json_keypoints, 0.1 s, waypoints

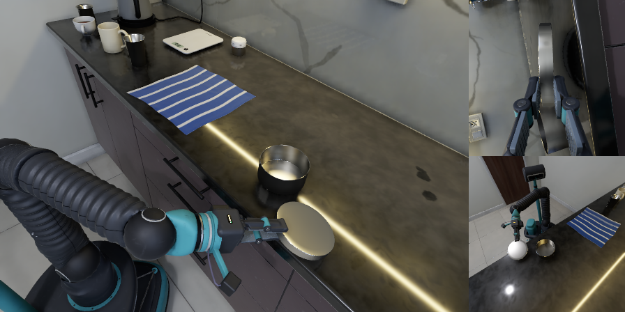R -26 -542 59, 30 -91 -30, -9 28 -95, 15. Camera -330 -454 539, 72 0 -70, 6 -100 6
{"arm": {"points": [-61.6, -433.4, 94.7, -24.2, -547.2, 75.6, -27.3, -537.4, 42.5]}}

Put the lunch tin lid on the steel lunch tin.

{"arm": {"points": [13.7, -421.1, 149.7, 50.3, -532.2, 121.3, 48.3, -526.2, 102.3]}}
